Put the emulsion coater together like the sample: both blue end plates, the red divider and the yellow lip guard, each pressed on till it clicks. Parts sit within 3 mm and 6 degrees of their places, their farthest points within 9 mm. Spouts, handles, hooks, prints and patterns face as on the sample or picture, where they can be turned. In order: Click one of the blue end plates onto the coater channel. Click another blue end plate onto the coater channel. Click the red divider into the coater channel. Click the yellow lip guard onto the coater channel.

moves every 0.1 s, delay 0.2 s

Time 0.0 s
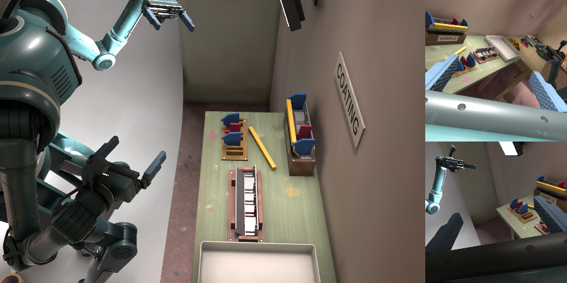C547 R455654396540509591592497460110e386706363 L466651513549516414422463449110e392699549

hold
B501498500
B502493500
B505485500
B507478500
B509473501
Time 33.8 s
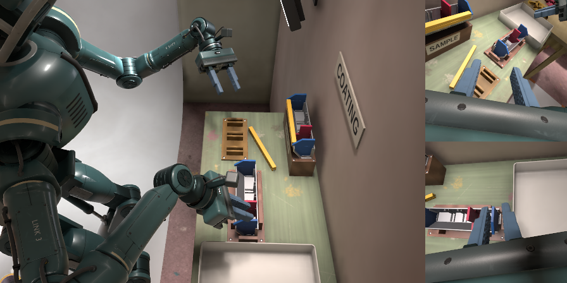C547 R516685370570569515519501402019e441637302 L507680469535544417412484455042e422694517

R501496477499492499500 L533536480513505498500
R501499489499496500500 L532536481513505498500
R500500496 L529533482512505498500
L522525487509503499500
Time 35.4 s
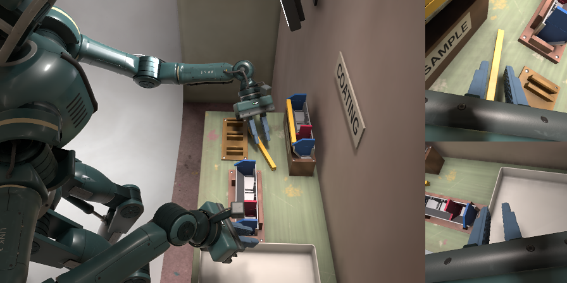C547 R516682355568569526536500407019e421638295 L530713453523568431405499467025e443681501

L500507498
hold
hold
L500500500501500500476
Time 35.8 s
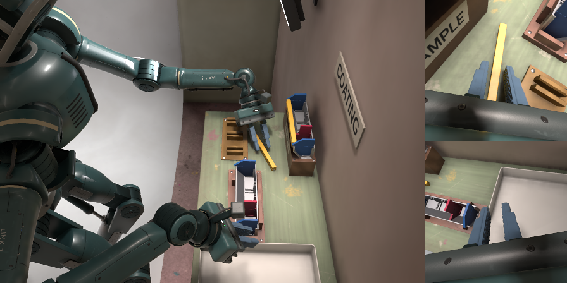C547 R516682355568569526536500407019e421638295 L530718451523568430405499467025e443682498

hold
hold
hold
hold
hold
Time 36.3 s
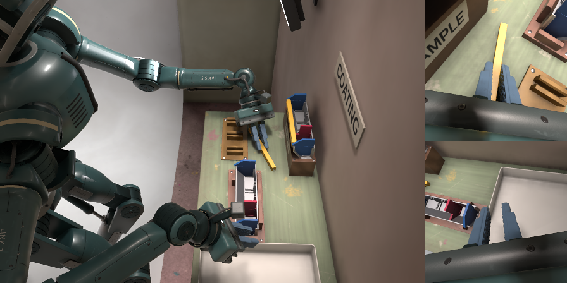C547 R516682355568569526536500407019e421638295 L530718451523569431405500467012e443682498

L500491500
L500480500
L500466499
L498457496499501500500
L492458483499504500500
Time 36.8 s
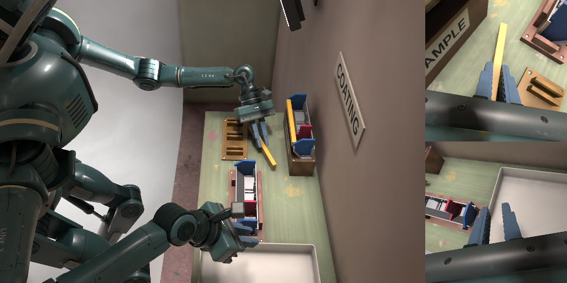C547 R516682355568569526536500407019e421638295 L530714451524569431405500467012e443681499

L485466469500506500500
L480480458500509500500e503500483
L479491453500510500500e502502478
L478497451500510501500e502502477
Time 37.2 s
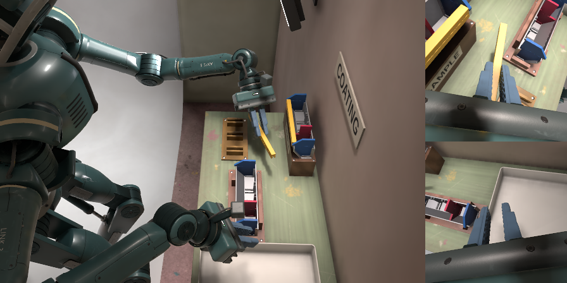C547 R516682355568569526536500407019e421638295 L527696444520568430404500472012e445678499

L478498451500511500500
L477498451499511500500
L478498452499510500500
L479502455500509500500
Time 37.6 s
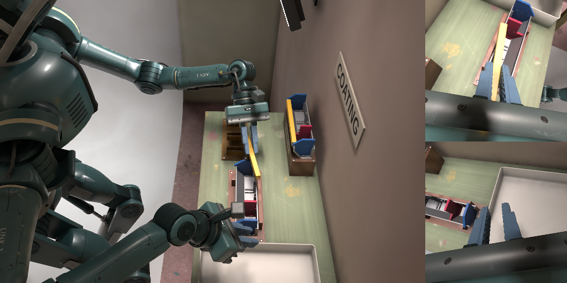C547 R516682355567569526536500407019e421638295 L517694422509568428401500488012e446678489

L482506462500508500500
L488512475500506500500
L495515489
L498510496500501500500
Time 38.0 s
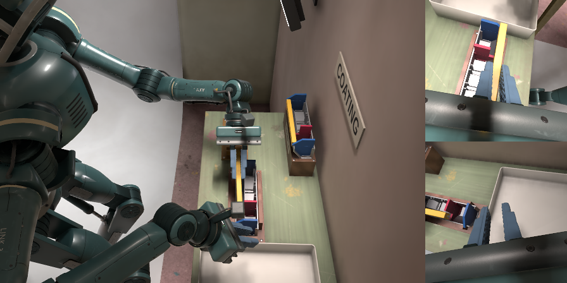C547 R516682355568569526536500407019e421638295 L508694402498568427400500502012e447678479

hold
hold
hold
hold
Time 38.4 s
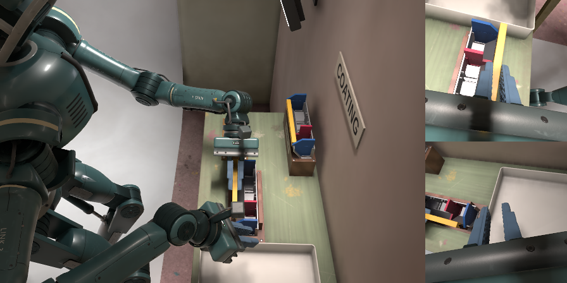C547 R516682355568569526536500407019e421638295 L507699399496568427400500505012e446678477

hold
hold
L501499501
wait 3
L500504501
L500508501e497504497
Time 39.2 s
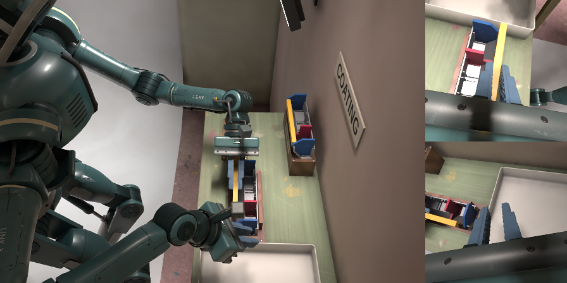C547 R516682355568569526536500407019e421638295 L507698400496568427400500505012e447678477

L501510500
L502510500
L502511500501499500500
L501510500
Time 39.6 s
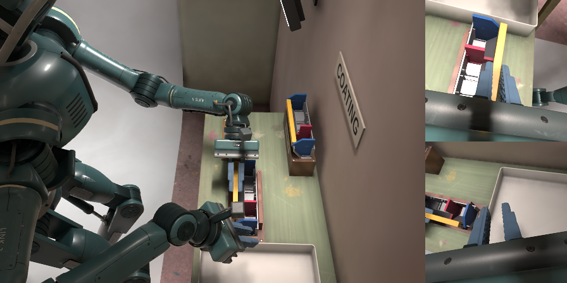C547 R516682355568569526536500407019e421638295 L508702400496568427400500505012e446679476

L500510500
L500511500
L500511500
L500513501
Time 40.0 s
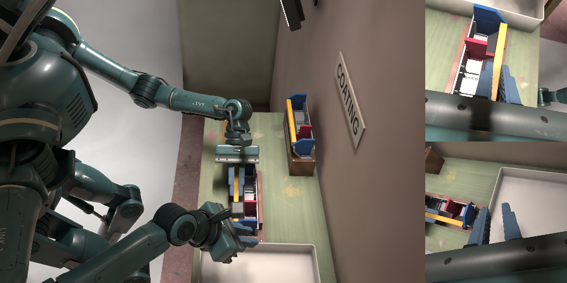C547 R516682355568569526536500407019e421638295 L508706400497568427400500504012e445680476

L501514501
hold
hold
L501509501
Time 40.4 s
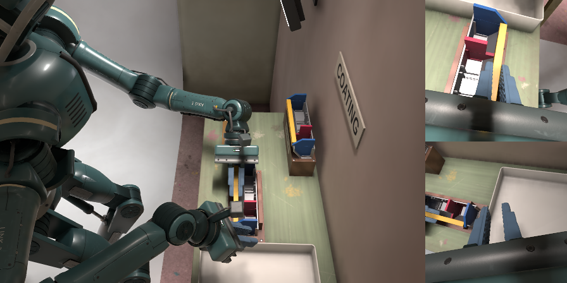C547 R516682355568569526536500407019e421637295 L508706400497567426400501504012e445681476

L501504501
L500499501502500501500
L500496501
L500495500
hold
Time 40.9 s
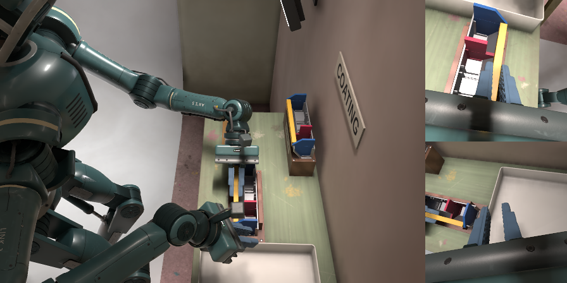C547 R516682355568569526536500407019e421638295 L508706400497568427400500504012e445681476

hold
hold
L501500500
L501501500
L500502501
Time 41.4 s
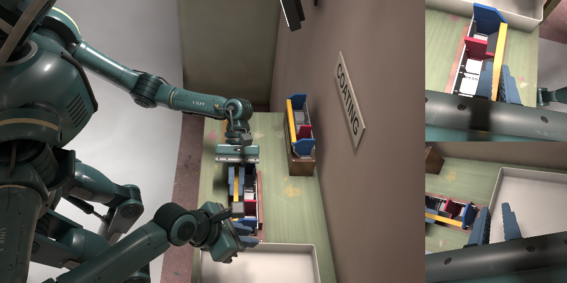C547 R516682355568569526536500407019e421638295 L508705400496569427400499504012e445680476

L500503501500500500510
hold
hold
hold
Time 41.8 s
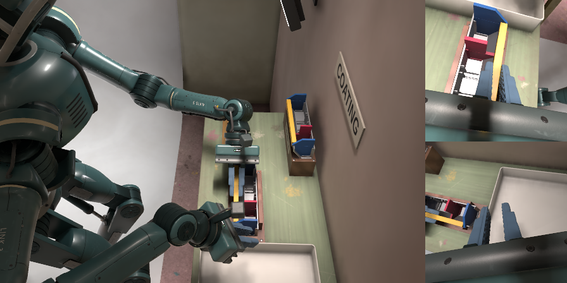C547 R516682355568569526536500407019e421638295 L508706400496568427400499504014e445680476

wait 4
L499501500
hold
hold
hold
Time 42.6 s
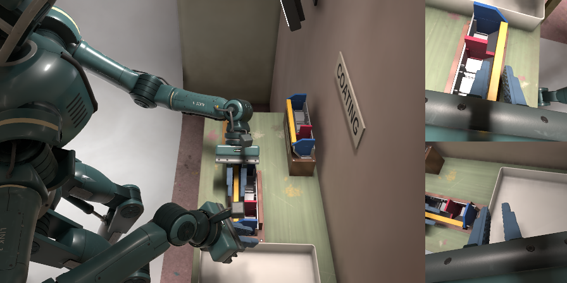C547 R516682355568569526536500407019e421638295 L508706400496569427400499504022e445680476

L500494501
L500487504
L501478507
L500471509e504495505
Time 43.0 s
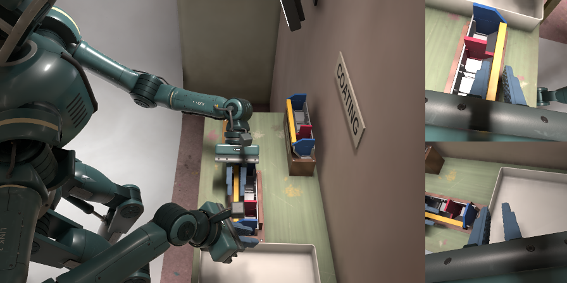C547 R516682355568569526536500407019e421638295 L508705400496569427400499504022e445680477

L497463511
L494460513500500500539
L490460513
L487464511
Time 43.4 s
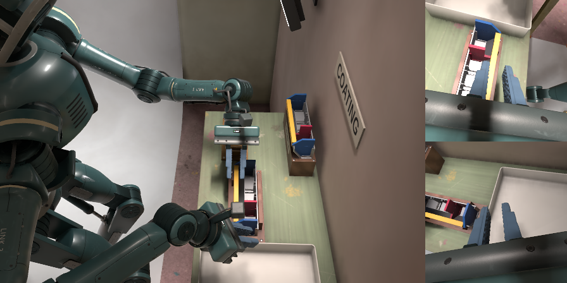C547 R516682355568569526536500407019e421638295 L507691405497569427400499504022e447678480

L490474508
L493484505
L497493503e499501499
L499497501
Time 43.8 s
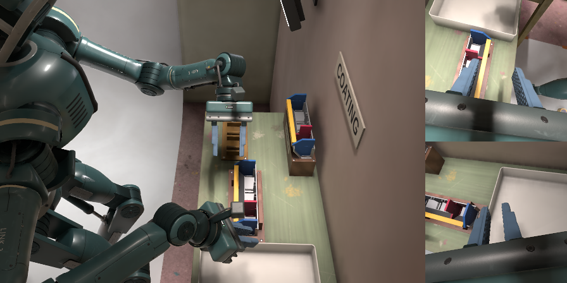C547 R516682355568569526536500407019e421638295 L503677409497569427400499504057e449675484

hold
hold
hold
hold
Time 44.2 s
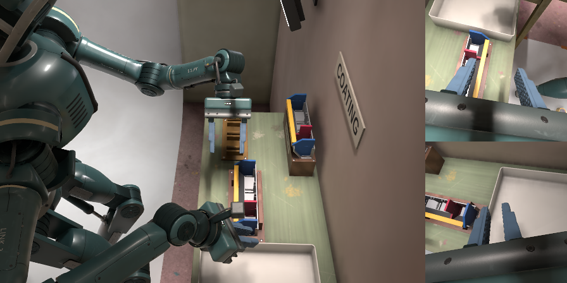C547 R516682355568569526536500407019e421638295 L502676410496569427400499504061e449675484

hold
hold
hold
hold
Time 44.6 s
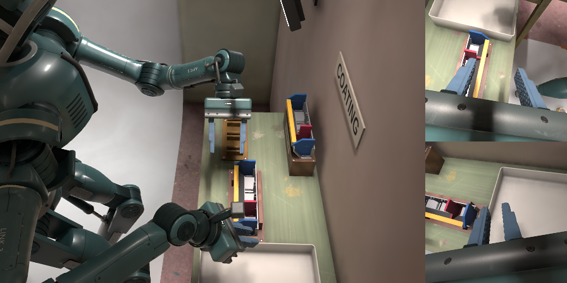C547 R516682355568569526536500407019e421638295 L502676410496569427400499504061e449675484

hold
hold
hold
hold
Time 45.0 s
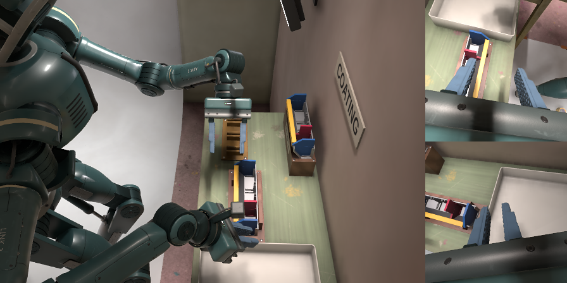C547 R516682355568569526536500407019e421638295 L502676410496569427400499504061e449675484

done
